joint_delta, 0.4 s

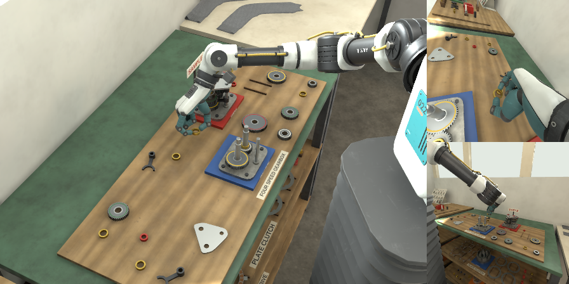R joints 4 53 84 84 -64 -26, 425 -444 102, -11 29 -95, 94 34 0, 10, tips 18 30 106, 18 65 107, 6 45 64, -10 43 57, -21 42 52. Torso joints 400. Camera 522 569 1074, -10 -70 -70, -99 14 1

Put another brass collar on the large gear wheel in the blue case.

R506532544599331309490t501506497i500494498m500500499r500500499l500500499
